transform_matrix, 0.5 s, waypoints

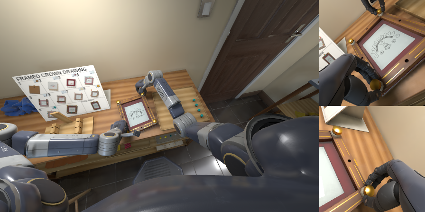R 621 -4 855, 1 0 -100, 72 69 1, 20, tips 15 26 125, 24 61 126, 6 62 126, -10 40 66, -22 39 59. L 351 130 854, 0 -1 -100, -100 0 0, 18, tips 14 -27 124, 24 -60 126, 6 -59 125, -10 -43 56, -22 -42 51. Base. Head -13 57. Camera 102 -14 1467, 52 -12 -84, -22 -97 0
right matrix: -0.692 0.721 0.009 0.621 0.722 0.692 0.002 -0.004 -0.005 0.008 -1.000 0.855; gripper: 0.020; thumb: 0.015 0.026 0.125; index: 0.024 0.061 0.126; middle: 0.006 0.062 0.126; ring: -0.010 0.040 0.066; little: -0.022 0.039 0.059
left matrix: 0.001 -1.000 0.005 0.351 -1.000 -0.001 -0.007 0.130 0.007 -0.005 -1.000 0.854; gripper: 0.018; thumb: 0.014 -0.027 0.124; index: 0.024 -0.060 0.126; middle: 0.006 -0.059 0.125; ring: -0.010 -0.043 0.056; little: -0.022 -0.042 0.051
base: 0.000 0.000 0.000
head: -0.227 1.000

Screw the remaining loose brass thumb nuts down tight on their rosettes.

right matrix: -0.692 0.721 0.008 0.620 0.721 0.692 0.001 -0.005 -0.005 0.007 -1.000 0.855; gripper: 0.003; thumb: 0.016 0.038 0.122; index: 0.023 0.057 0.124; middle: 0.006 0.056 0.124; ring: -0.010 0.040 0.061; little: -0.020 0.040 0.055
left matrix: 0.000 -1.000 0.005 0.351 -1.000 0.000 -0.006 0.130 0.006 -0.005 -1.000 0.854; gripper: 0.002; thumb: 0.016 -0.034 0.123; index: 0.023 -0.053 0.124; middle: 0.006 -0.056 0.124
head: -0.225 0.999
